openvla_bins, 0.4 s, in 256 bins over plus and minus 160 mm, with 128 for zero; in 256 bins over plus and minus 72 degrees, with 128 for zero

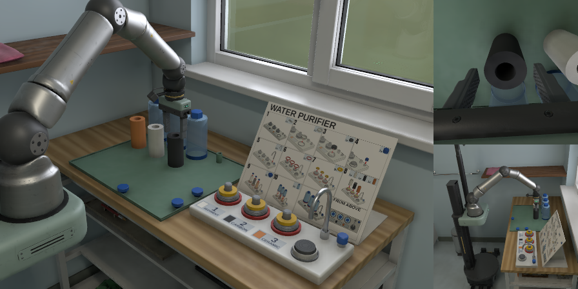R -141 -44 1598, -2 91 42, -73 -30 61, 69. Base. Camera 765, 2 -91 -42

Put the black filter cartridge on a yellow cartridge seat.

127 156 141 128 128 128 160 128 128 128
